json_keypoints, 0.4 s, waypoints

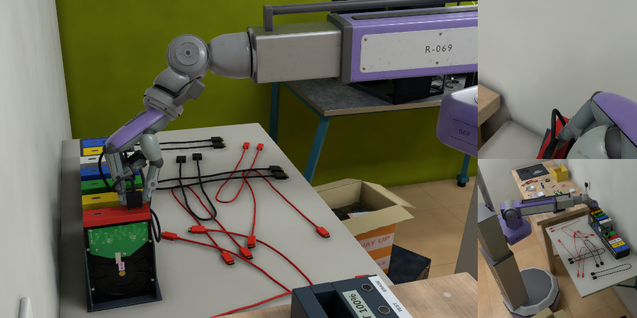R 709 -220 187, 9 36 -93, 96 -26 0, 0, tips 19 35 122, 15 68 123, 7 32 70, -8 29 63, -17 31 56. Base. Camera 1006 476 604, -52 -74 -43, -82 57 2
{"arm": {"points": [697.6, -263.3, 297.9, 699.2, -217.1, 186.7, 718.6, -222.4, 186.6], "thumb": [18.6, 34.8, 121.8], "index": [15.0, 67.6, 122.9], "middle": [6.8, 32.2, 69.9], "ring": [-7.8, 29.0, 63.3], "little": [-17.3, 30.6, 56.0]}, "base": [0.0, 0.0, 0.000]}

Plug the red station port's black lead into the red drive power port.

{"arm": {"points": [697.1, -263.9, 297.0, 698.7, -217.8, 185.7, 718.0, -223.0, 185.6], "thumb": [17.6, 56.8, 112.8], "index": [19.0, 42.6, 115.9], "middle": [6.8, 32.2, 70.1], "ring": [-8.0, 28.7, 62.0], "little": [-16.5, 30.7, 57.0]}, "base": [-0.1, 0.1, 0.000]}
